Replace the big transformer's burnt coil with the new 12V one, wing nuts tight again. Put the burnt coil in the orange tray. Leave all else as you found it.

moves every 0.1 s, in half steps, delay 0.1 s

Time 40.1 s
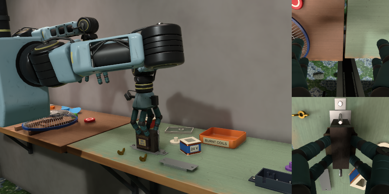C511 R496577492500600500565500576025t519480631i519521631m481521631r481480631e508506418 L443538555500600500575500434112t519566631i519434631m481434631r481566631e370494575

R497466500
R498448506
R498438516
R502450543
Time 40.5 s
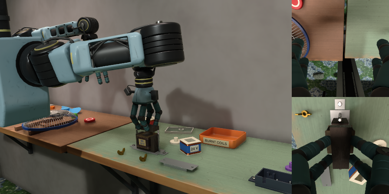C511 R496570493500600500565500576025t519480631i519521631m481521631r481480631e508504418 L443538555500600500575500434112t519566631i519434631m481434631r481566631e370494575

R505472572e507472576
R509502602
R510524615502500501500
R508552611
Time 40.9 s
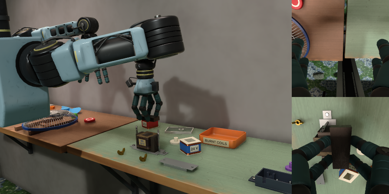C511 R498568508500600499565501576025t519480631i519521631m481521631r481480631e509501434 L443538555500600500575500434112t519566631i519434631m481434631r481566631e370494575

R506574595
R504586567
R501584540e494534554
R499572519e495526535
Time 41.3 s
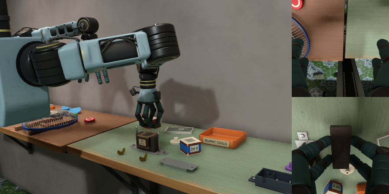C511 R499582522499600499565501576025t519480631i519521631m481521631r481480631e508506448 L443538555500600500575500434112t519566631i519434631m481434631r481566631e369494575

R498558506
R500540500
R500526497501500498500
hold
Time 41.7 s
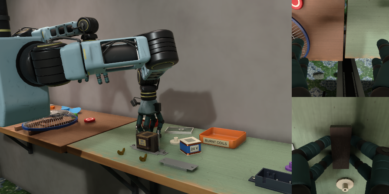C511 R499590523499600500565500576025t519480631i519521631m481521631r481480631e508509451 L443538555500600500575500434112t519566631i519434631m481434631r481566631e369494575

hold
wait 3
R498502499t500507498i500487496m500487496r500513496
Rt500501500i500501500m500501500r500501500
Rt500498500i500502500m500502500r500498500
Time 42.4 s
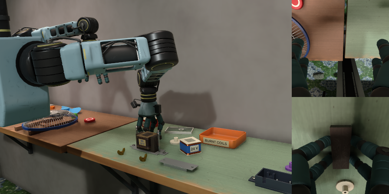C511 R499591523500600500565500576026t519480631i519522631m481522631r481480631e508509451 L442538555500600500575500434112t519566631i519434631m481434631r481566631e369494575

R498498499t500496500i500504500m500504500r500495500
R498486499t500489500i500510500m500510500r500488500
R498466496t500476500i500524499m500524499r500473499
R497436483t500480500i500519500m500520500r500478500
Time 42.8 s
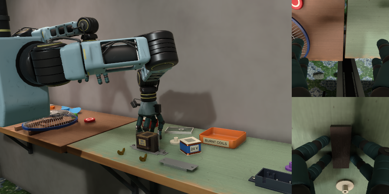C511 R499589523500600500565500576046t519469631i519531631m481531631r481470631e508509450 L443538555500600500575500434112t519566631i519434631m481434631r481566631e369494575

R494410464m500513500r500486500
R492398438i500504500
R490402417e505462413
R488420399e501470398
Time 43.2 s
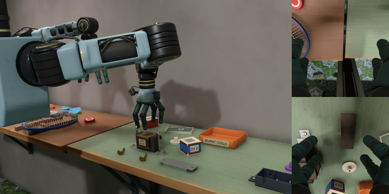C511 R498573514500600501565499576072t519456631i519544631m481544631r481456631e509503439 L443538555500600500575500434112t519566631i519434631m481434631r481566631e369494575

R488442389
R487482393
R487518410
R491552440
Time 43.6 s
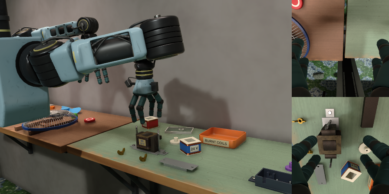C511 R496568496500600501565499576072t519456631i519544631m481544631r481456631e508503421 L443538555500600500575500434112t519566631i519434631m481434631r481566631e369494575

R494566467
R498566486
R498556496
R498540499
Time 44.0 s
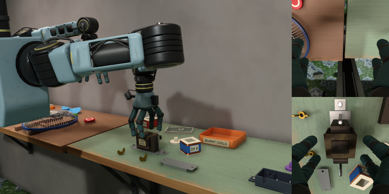C511 R496579492500600500565500576072t519456631i519544631m481544631r481456631e508507418 L443538555500600500575500434112t519566631i519434631m481434631r481566631e370494575

R497526498
R497512498
hold
hold
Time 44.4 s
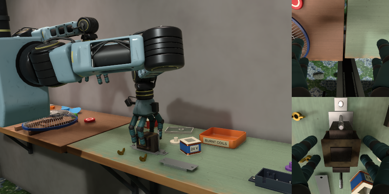C511 R496582492500600500565500576072t519456631i519544631m481544631r481456631e508508419 L443538555500600500575500434112t519566631i519434631m481434631r481566631e370494575

hold
R499498502t500506500i500495500m500496500r500504500
hold
R500498500m500496500r500504500
R500498500t500505500i500495500m500496500r500504500
Rt500505500i500495500m500495500r500505500
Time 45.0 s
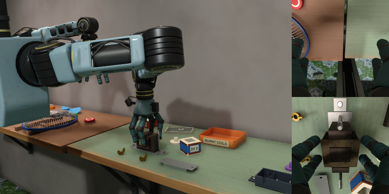C511 R496582492500600500565500576062t519461631i519540631m481541631r481459631e508508419 L443538555500600500575500434112t519566631i519434631m481434631r481566631e370494575

Rt500505500i500495500
Rt500505500i500495500m500495500r500505500
Rt500499500i500495500m500495500r500505500
Ri500500499m500495500r500505500
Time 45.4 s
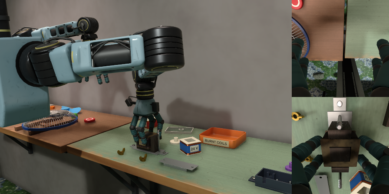C511 R496582492500600500565500576054t519465631i519536631m481536631r481464631e508508419 L443538555500600500575500434112t519566631i519434631m481434631r481566631e370494575

Rt500501500i500499500m500499500r500501500
Rt500508499i500490498m500491498r500510498
Rt500515498i500480496m500481496r500520496
Rt500518496i500473493m500473493r500527493
R498496499
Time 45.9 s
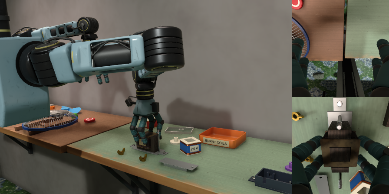C511 R496582492500600500565500576051t519467631i519534631m481533631r481466631e508508419 L443538555500600500575500434112t519566631i519434631m481434631r481566631e370494575

R498484499
R497466500
R497436500e496476495
R497412500
R504404501
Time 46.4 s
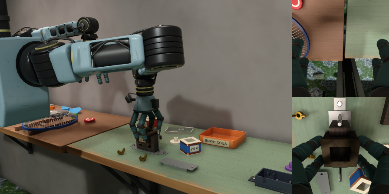C511 R496576492500600500566500576051t519467631i519534631m481533631r481466631e508505418 L443538555500600500575500434112t519566631i519434631m481434631r481566631e370494575

R518412503
R544434507
R571460511498498499500
R597482515
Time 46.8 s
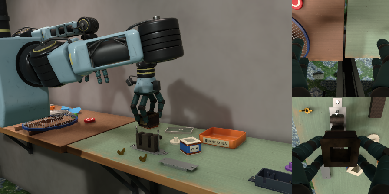C511 R501562493500600500565500576051t519467631i519534631m481533631r481466631e507502417 L443538555500600500575500434112t519566631i519434631m481434631r481566631e370494575

R613494516
R622498518501498498500
R623498516501498498500e507494539
R623496516501496498500
